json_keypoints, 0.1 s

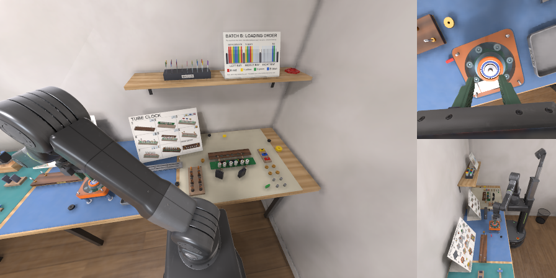R 376 510 142, 0 0 -100, -25 -97 0, 42. Base. Head -9 41. Camera -86 -10 723, 74 -11 -66, -15 -99 0
{"arm": {"points": [375.4, 509.1, 262.5, 383.7, 539.3, 142.6, 368.1, 479.7, 142.3]}, "base": [0.0, 0.0, 0.000], "head": [-0.149, 0.722]}

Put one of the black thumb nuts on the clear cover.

{"arm": {"points": [362.9, 527.3, 267.1, 373.7, 553.2, 147.2, 353.2, 501.6, 147.1]}, "base": [0.1, -0.2, 0.000]}
